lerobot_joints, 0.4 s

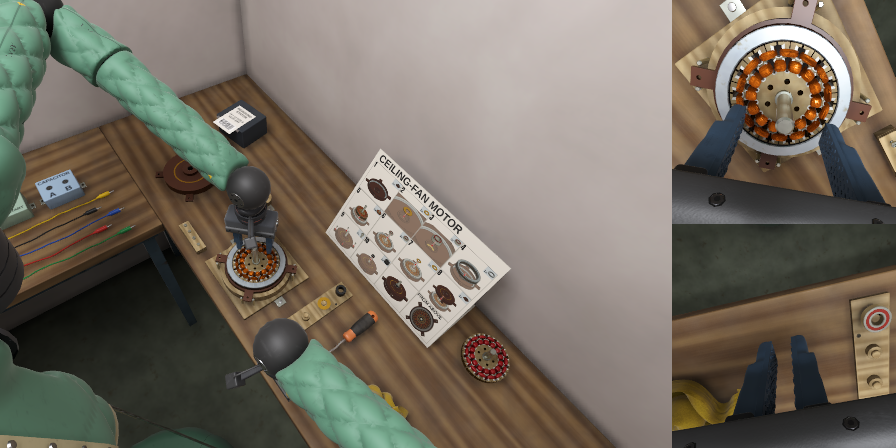R joints 81 11 -113 124 -111 75 -83, 414 130 952, 0 0 -100, -34 94 0, 14. L joints 82 89 -116 133 -112 65 -67, 427 452 948, -2 -5 -100, -90 43 0, 62. Torso joints 846. Base. Camera 371 -63 1801, 26 51 -82, 94 -32 10
{"right_j1.pos": 81.3, "right_j2.pos": 11.2, "right_j3.pos": -112.5, "right_j4.pos": 124.0, "right_j5.pos": -111.4, "right_j6.pos": 75.5, "right_j7.pos": -82.8, "right_grip.pos": 13, "left_j1.pos": 81.9, "left_j2.pos": 88.9, "left_j3.pos": -115.8, "left_j4.pos": 133.3, "left_j5.pos": -112.0, "left_j6.pos": 64.5, "left_j7.pos": -66.8, "left_grip.pos": 56, "t1.pos": 846.4, "forward.pos": 0.0, "left.pos": 0.0, "turn_left.pos": 0.0}

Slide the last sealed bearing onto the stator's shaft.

{"right_j1.pos": 81.3, "right_j2.pos": 11.2, "right_j3.pos": -112.5, "right_j4.pos": 123.9, "right_j5.pos": -111.3, "right_j6.pos": 75.5, "right_j7.pos": -82.8, "right_grip.pos": 13, "left_j1.pos": 82.9, "left_j2.pos": 90.1, "left_j3.pos": -113.4, "left_j4.pos": 136.0, "left_j5.pos": -113.2, "left_j6.pos": 69.0, "left_j7.pos": -65.2, "left_grip.pos": 56, "t1.pos": 846.3, "forward.pos": 0.0, "left.pos": 0.0, "turn_left.pos": 0.0}
